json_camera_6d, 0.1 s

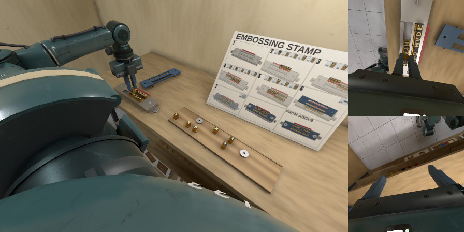R 438 300 -26, 0 68 73, -65 -55 52, 110. L -180 -125 616, 0 70 72, 74 -48 46, 13. Base. Head 49 47. Camera 443, 0 -68 -73
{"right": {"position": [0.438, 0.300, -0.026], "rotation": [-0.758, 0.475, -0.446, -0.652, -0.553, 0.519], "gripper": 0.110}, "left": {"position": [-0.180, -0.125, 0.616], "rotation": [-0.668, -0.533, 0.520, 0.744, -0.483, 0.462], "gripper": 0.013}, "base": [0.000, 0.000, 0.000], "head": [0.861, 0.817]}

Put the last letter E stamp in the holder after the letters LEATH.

{"right": {"position": [0.438, 0.300, -0.026], "rotation": [-0.758, 0.475, -0.446, -0.652, -0.553, 0.519], "gripper": 0.110}, "left": {"position": [-0.209, -0.136, 0.639], "rotation": [-0.743, -0.487, 0.459, 0.669, -0.538, 0.513], "gripper": 0.000}, "base": [0.000, 0.000, 0.000], "head": [0.861, 0.817]}
